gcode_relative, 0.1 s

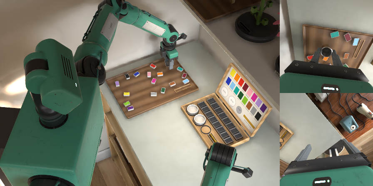R 541 51 237, 0 0 -100, 0 -100 0, 110. L 326 806 58, 1 0 -100, 51 -86 1, 39. Camera 400 -592 1509, -11 63 -77, 99 12 -4

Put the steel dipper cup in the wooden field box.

T1 G91 G1 X-0.3 Y-0.2 Z0.1
T2 G91 G1 X10.9 Y-20.5 Z1.7 A0.1 B0.0 C-2.5 S28.8
